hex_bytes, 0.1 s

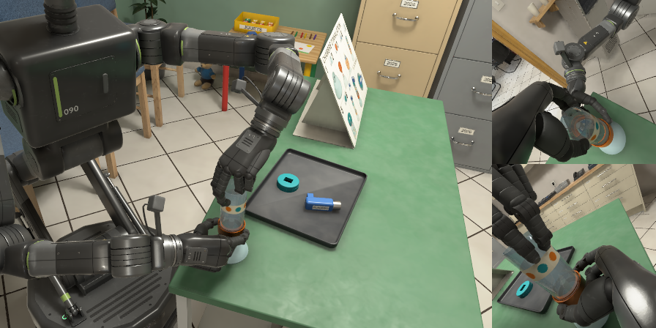R 8 653 628, 40 34 85, 91 0 -42, 34, tips 17 13 125, 16 80 126, 6 45 63, -10 42 56, -22 41 51. L 12 556 636, -2 100 0, 68 1 73, 44, tips 15 -16 124, 24 -75 126, 6 -75 125, -10 -42 56, -22 -42 51. Base. Camera 729, 4 61 79, 100 -6 0

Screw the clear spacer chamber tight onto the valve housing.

800800800800800800CC48008008008008008008008008008008008008008008007FD7FC7F77F67FA87AB16800800800800800800800800800800800800800800800800800800
